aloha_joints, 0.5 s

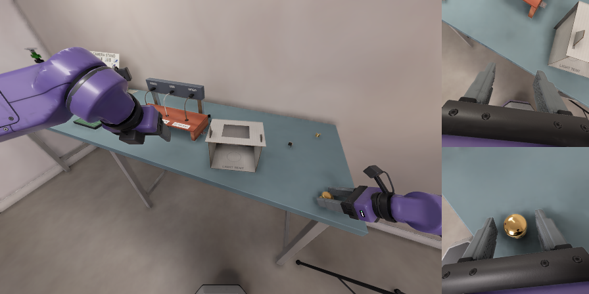R joints 77 122 100 140 98 48 -37, 394 -349 27, 59 40 -70, 56 -83 0, 60. L joints 152 53 67 121 74 98 33, 458 179 229, 56 0 -83, 0 -100 0, 60. Torso joints 616. Base. Head 0 42. Camera 134 0 479, 74 0 -67, 0 -100 0
[2.652, 0.930, 1.165, 2.110, 1.291, 1.706, 0.582, 0.63, 1.350, 2.129, 1.746, 2.440, 1.710, 0.844, -0.640, 0.64, 0.616, 0.000, 0.000, 0.000, 0.000, 0.732]

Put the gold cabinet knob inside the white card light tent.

[2.652, 0.930, 1.165, 2.110, 1.291, 1.706, 0.582, 0.63, 1.347, 2.122, 1.740, 2.438, 1.702, 0.835, -0.632, 0.24, 0.616, 0.000, 0.000, 0.000, 0.001, 0.730]
